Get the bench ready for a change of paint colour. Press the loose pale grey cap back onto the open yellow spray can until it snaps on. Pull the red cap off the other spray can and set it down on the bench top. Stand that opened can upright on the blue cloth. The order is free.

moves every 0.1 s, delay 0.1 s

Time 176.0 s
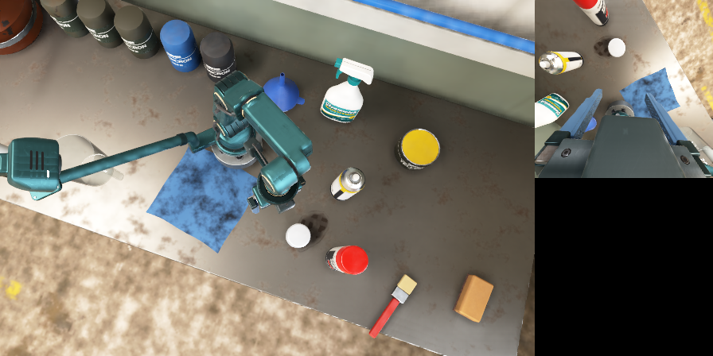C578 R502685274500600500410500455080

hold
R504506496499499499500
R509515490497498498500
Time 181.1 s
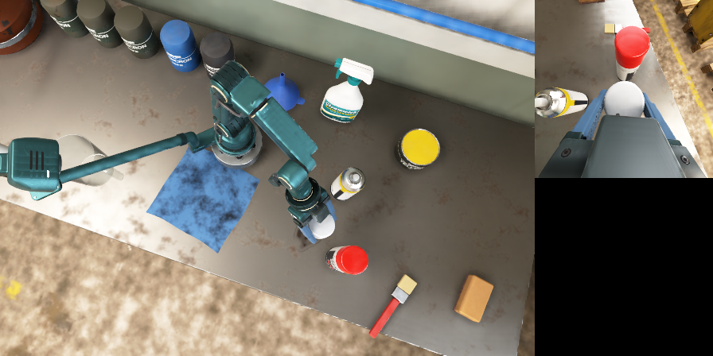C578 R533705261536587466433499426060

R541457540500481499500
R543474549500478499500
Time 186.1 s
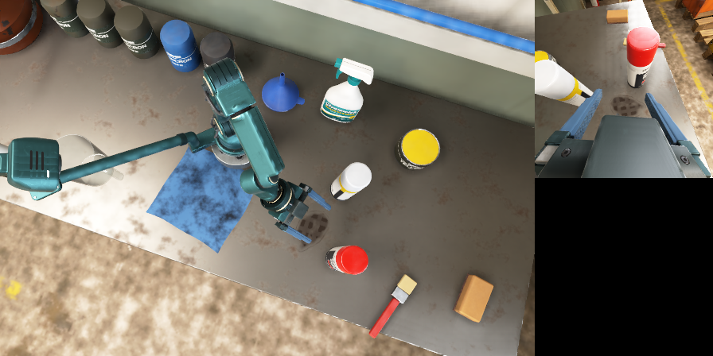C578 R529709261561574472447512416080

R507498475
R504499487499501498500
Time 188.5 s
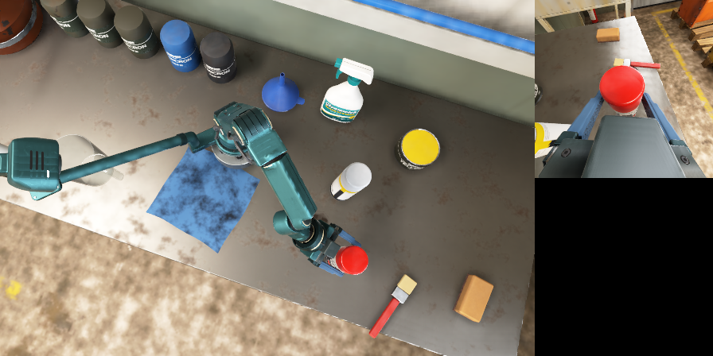C578 R547713243565570469446513417068

R500504501501500500460
R500505501501500500460
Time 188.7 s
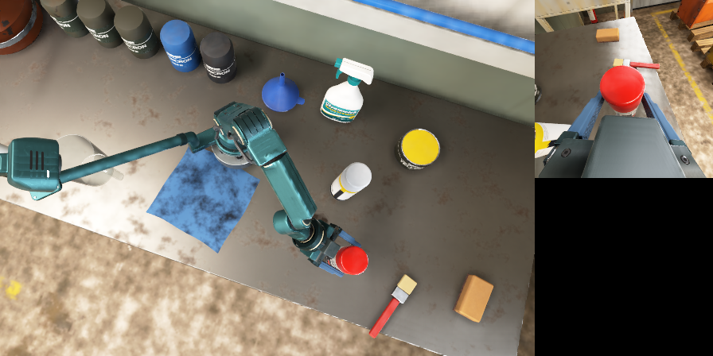C578 R547713243565570469446513417067

R501505501502500499500
R501505502504500499500
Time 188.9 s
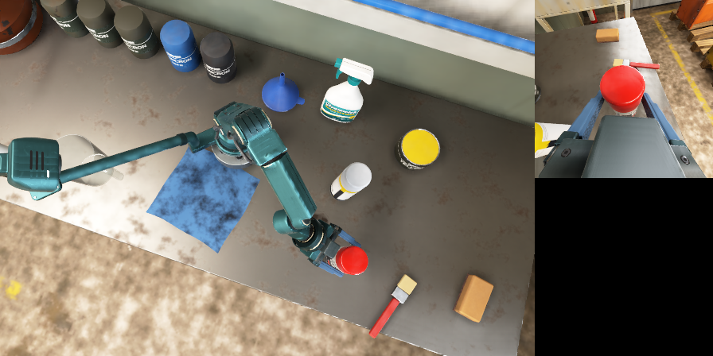C578 R547713243565569468446512417067

R501505502505500498500
R502505503506499498500
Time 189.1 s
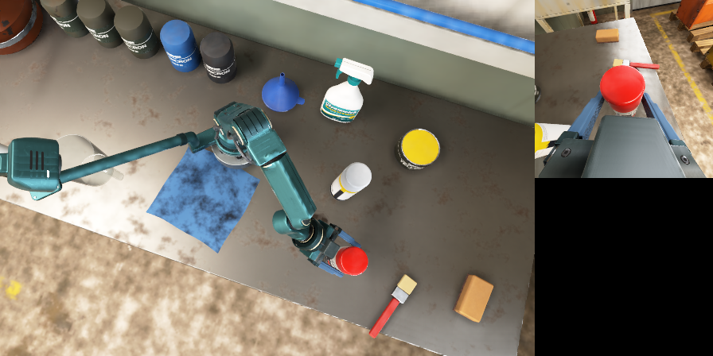C578 R547713242565569468446513417067

R502505504506499497500
R503505505507499497500
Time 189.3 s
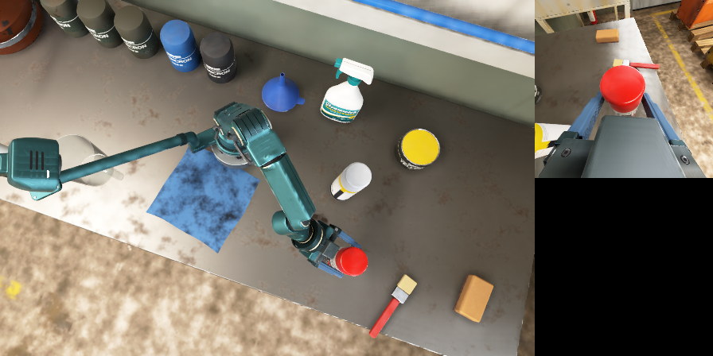C578 R547713242565569469446514417067

R502505504507500497500
R502505504506500498500
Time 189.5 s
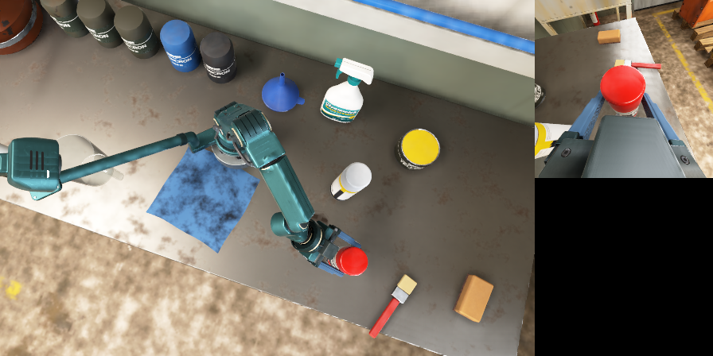C578 R547713243567569471447517417066

R502505504506500498500
R502504504
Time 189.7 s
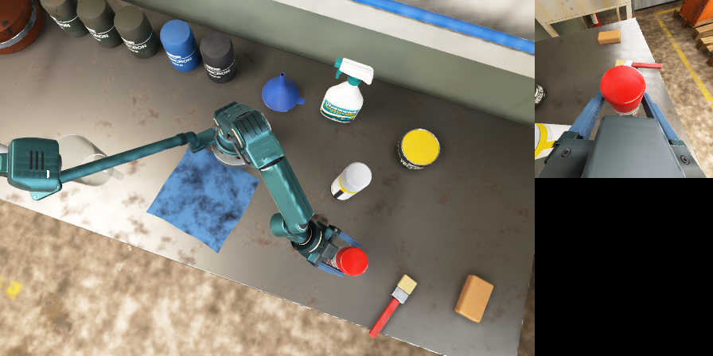C578 R548713243567568471446519418066

R502502504505499499500
R502500504
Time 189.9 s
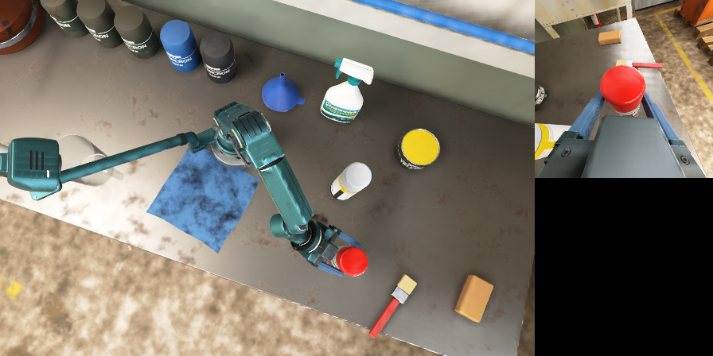C578 R548713243568568472446520418066

hold
hold
